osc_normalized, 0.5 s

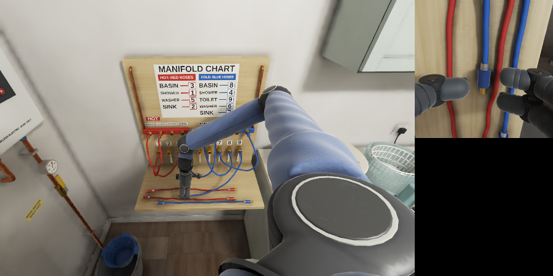R 674 -507 54, 10 -1 -99, -68 73 -8, 30, tips 0 -27 159, 15 25 160, -15 25 160. Base. Head -48 37. Camera 115 -75 968, 53 -59 -60, -74 -67 0

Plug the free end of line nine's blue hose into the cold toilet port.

[0.020, -0.020, -0.236, 0.091, 0.083, -0.025, 0.71, 0.000, 0.023, -0.012, 0.000, -0.032, -0.006, 0.000, -0.030, -0.006, 0.000, 0.000, 0.000, 0.000, 0.000]
